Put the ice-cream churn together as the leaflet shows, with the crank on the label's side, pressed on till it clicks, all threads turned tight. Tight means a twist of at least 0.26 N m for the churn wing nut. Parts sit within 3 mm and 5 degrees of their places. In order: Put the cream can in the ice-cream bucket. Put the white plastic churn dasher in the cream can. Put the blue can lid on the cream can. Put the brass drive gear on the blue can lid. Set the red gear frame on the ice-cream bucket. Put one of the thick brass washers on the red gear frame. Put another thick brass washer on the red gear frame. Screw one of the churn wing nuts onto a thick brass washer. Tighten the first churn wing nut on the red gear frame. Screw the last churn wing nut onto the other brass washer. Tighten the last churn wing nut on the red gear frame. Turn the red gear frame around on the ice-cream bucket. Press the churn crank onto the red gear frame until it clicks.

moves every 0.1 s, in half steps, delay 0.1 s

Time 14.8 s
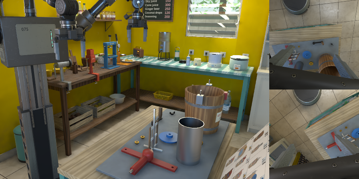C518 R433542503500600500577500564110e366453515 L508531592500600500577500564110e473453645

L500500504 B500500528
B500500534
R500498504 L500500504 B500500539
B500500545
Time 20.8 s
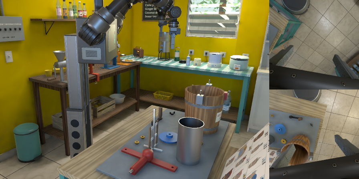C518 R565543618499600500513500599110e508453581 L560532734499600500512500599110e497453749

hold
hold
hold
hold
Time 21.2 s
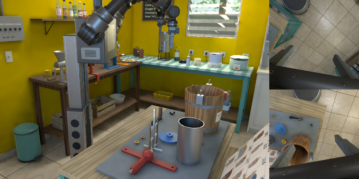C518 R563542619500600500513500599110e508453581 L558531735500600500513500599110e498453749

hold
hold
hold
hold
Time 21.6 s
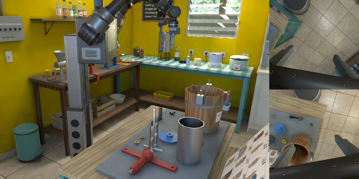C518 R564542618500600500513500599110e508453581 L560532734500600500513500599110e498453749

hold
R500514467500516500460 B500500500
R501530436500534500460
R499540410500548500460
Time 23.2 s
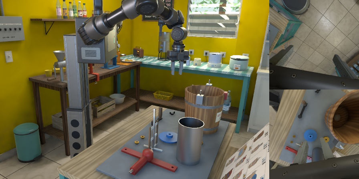C518 R562573551500600500599500513034e515479519 L559531734500600500513500599110e498453749

R498548397500558500500e477558433
R498546397500558500500
R495546396498558501500
R495546396498556501500
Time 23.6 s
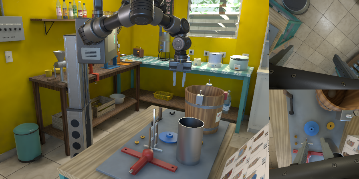C518 R562583529500600501596500472034e510490505 L559531734500600500513500599110e498453749

R496548398499556498500
R498546402499556498500
R498544406499554498500
R498542417500546500500
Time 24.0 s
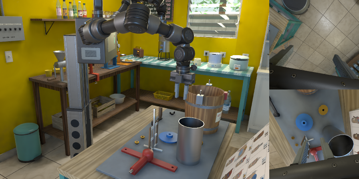C518 R561593508500600500577500436034e506499497 L559531734500600500513500599110e498453749

R498540426500542500500e492542484
R499536441497536499500e494538487
R498532454497528499500e496532491
R498530472500518500500
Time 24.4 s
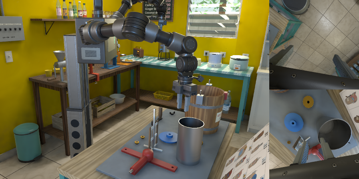C518 R561601493500600500555500417034e504507493 L559531734500600500513500599110e498453749

R499526487500510500500
R501516497
hold
hold
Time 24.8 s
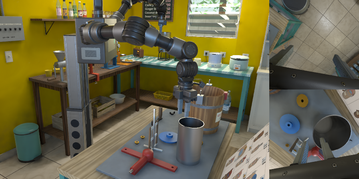C518 R561606490500600500549500413034e504511493 L559531734500600500513500599110e498453749

R498500501
hold
hold
R501520502
R502538504
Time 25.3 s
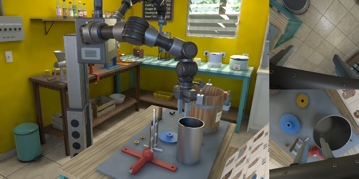C518 R560606491500600500550500413034e504511493 L559531734500600500513500599110e498453749

R502544504
R503536501
R500528500
R500520500
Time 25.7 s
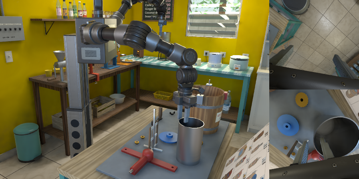C518 R561614491500600500550500413034e506516494 L559531734500600500513500599110e498453749

R500512500
R500508500
hold
hold
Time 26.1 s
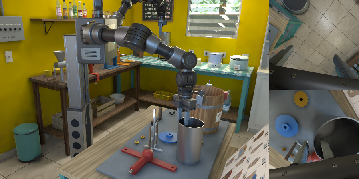C518 R561617491500600500550500413034e506518495 L559531734500600500513500599110e498453749

R500500500502500499466
hold
hold
hold
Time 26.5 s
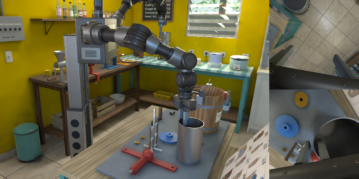C518 R561617491500600501550500413007e506519494 L559531734500600500513500599110e498453749

hold
hold
R500494500
R501472502500498500500
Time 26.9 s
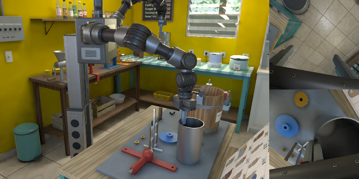C518 R561617491500600500550500413002e506519494 L559531734500600500513500599110e498453749

R503444505500494500500
R507416514497486499500
R509396524497478499500
R513386532499474498500
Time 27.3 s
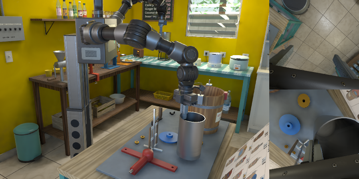C518 R562605493499600501555501417002e505509494 L560531733500600500513500599110e498453749

R515386533499474498500
R515388533499474498500
R517388532499474498500
R515388533499474498500e504426531
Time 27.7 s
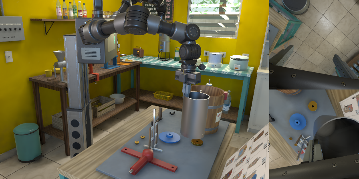C518 R564585499499600501568501427002e506499497 L559531734500600500513500599110e498453749

R515390533499474498500e504416540
R514388535497474499500e505418548
R519388540496474497500e506422555
R522394547496472497500e508428565
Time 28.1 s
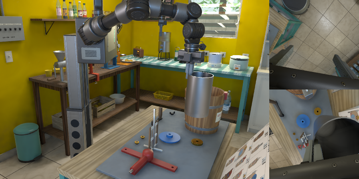C518 R567562505499600501581502441002e507483505 L560531734500600500513500599110e498453749

R526404554499474498500e514436571
R532420569499474498500e521446583
R541436582499474498500e526458589
R544464594497474499500e531478589
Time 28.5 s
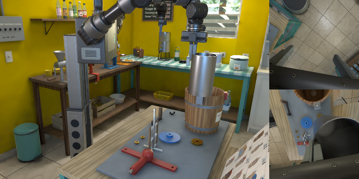C518 R573543517499600501591501458002e510470520 L559531734500600500513500599110e498453749

R548488601497474499500
R548510601499474498500
R546522598499474498500
R544536594499474498500
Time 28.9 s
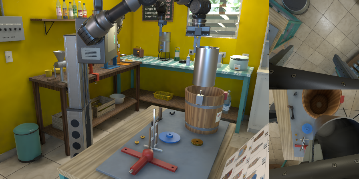C518 R582539538499600501597501476002e518468539 L559532734500600500513500599110e498453749

R542548589499474498500
R539560583501474497500
R533568575499476498500
R520586548500484500500e529560519
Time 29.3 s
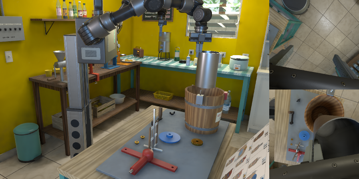C518 R591549556500600500600500495002e526476552 L560531734500600500513500599110e498453749

R509602518
R501610497
R497612495501500497500e520572466
R497602495
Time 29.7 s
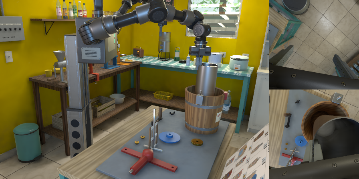C518 R594570563499600500600501502002e531489554 L560532734500600500513500599110e498453749

R497596499
R499580503
R499570503
R498558501
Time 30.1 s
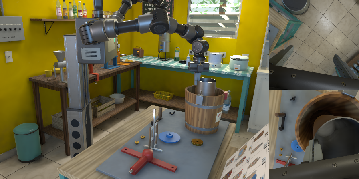C518 R594591563500600500600500503002e534503550 L560531734500600500513500599110e498453749

R499546498
R499532498e503532501
R499522498e500528500
R500510500
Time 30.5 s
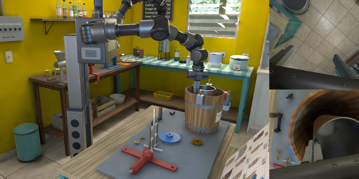C518 R594602563500600500600500502002e536511551 L560531734500600500513500599110e498453749

hold
R501492502
hold
hold
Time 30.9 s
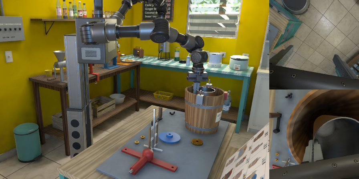C518 R594604563500600500600500502002e536513551 L560531734500600500513500599110e498453749

hold
hold
R500500500
R501506497
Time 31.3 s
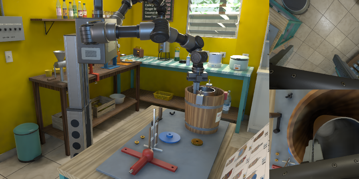C518 R594604563500600500600500502002e536513550 L560531734500600500513500599110e498453749

R501508497500500496500
R499508498
R499508498
R498510501500500500500
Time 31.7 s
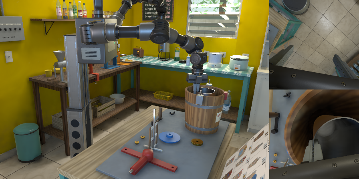C518 R594606562501600500600499503002e535514549 L560532734500600500513500599110e498453749

R500510500
R499508503
R500508500
R500508500
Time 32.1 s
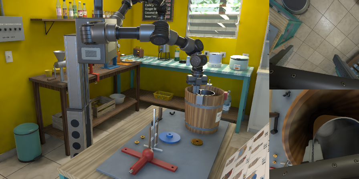C518 R594608562500600500600500502002e536516550 L560532734500600500513500599110e498453749

R499508498
R500508500
R500508500
R500510500
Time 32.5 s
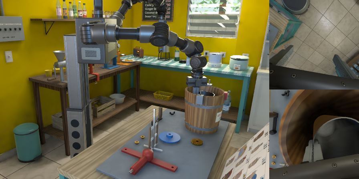C518 R594611562501600500600499502002e536518550 L559531734500600500513500599110e498453749

R500508500
hold
R500502500
hold
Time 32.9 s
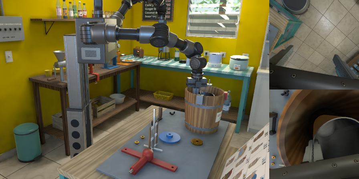C518 R594612562501600500600499502002e536519551 L559531734500600500513500599110e498453749

hold
R500502500499500498517
R500504500500500500500
R502502499
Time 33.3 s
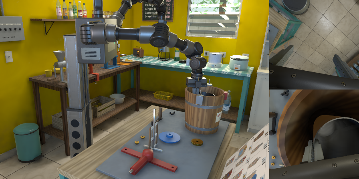C518 R594612562501600500600499503011e536519551 L559532734500600500513500599110e498453749

hold
R500498500
hold
R500494500
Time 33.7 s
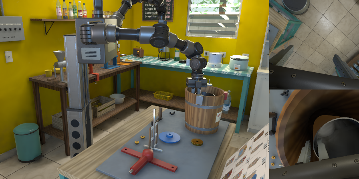C518 R594612562501600500600499503019e536519551 L559532734500600500513500599110e498453749

R499464498
R496432495499504498519
R483418483498526496500
R466424470499548494500
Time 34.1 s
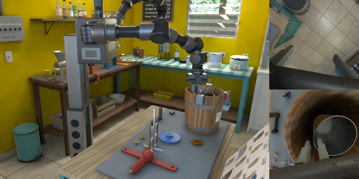C518 R594603562502600500600498500027e535514549 L560532734500600500513500599110e498453749

R448444451499558494500
R438466439499560494500
R434482434501560493500
R431490433501562493500
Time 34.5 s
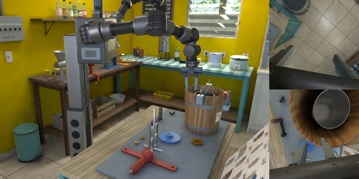C518 R583593551506600497591493459038e529504529 L559531734500600500513500599110e498453749

R431496433501562493500
R430498436501560493500e445488420
R429500434503560492500e440484424
R429500434505560491500
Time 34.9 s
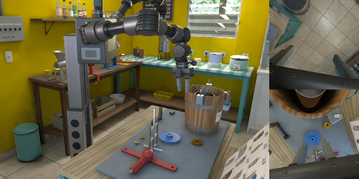C518 R569592537511599494564489424038e517503509 L559531734500600500513500599110e498453749

R429500434505560491500
R428500432505560491500
R430500431505560491500
R432500435506560489500
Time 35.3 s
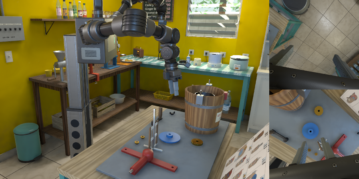C518 R554592523515599492526488404038e503503493 L559531734500600500513500599110e498453749

R432500435506560489500
R430502436507558488500
R433502438508554489500e415514456
R441504444506550490500e424512465
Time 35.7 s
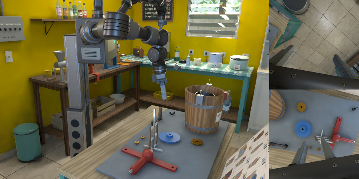C518 R539592510520597489483493402038e485507480 L559532734500600500513500599110e498453749

R450508450506544490500e429512471
R460514461506536493500e441516477
R476518476503522496500
R488522488501512497500
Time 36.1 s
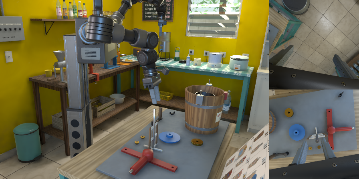C518 R530594500522597488454499411038e470509474 L559531734500600500513500599110e498453749

R496516497
hold
hold
hold
R500522500
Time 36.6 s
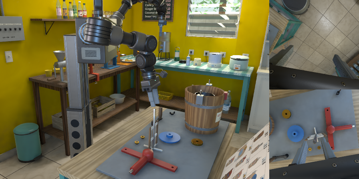C518 R529597499523597487452500412038e468511473 L559531734500600500513500599110e498453749

R500544500
R500550500501500502500
R502542499
R502532499
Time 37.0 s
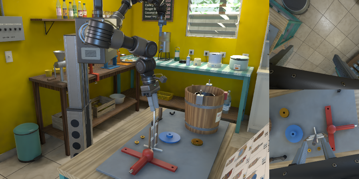C518 R529604499522597487452499412038e469514473 L559531734500600500513500599110e498453749

R500526500
R498516501
R498510501
hold
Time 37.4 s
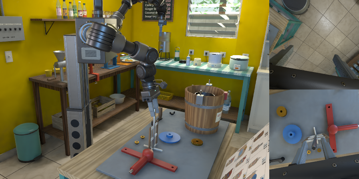C518 R529610499522597487452500412038e470517474 L559531734500600500513500599110e498453749

R500500500
R500500500500500500462
hold
hold
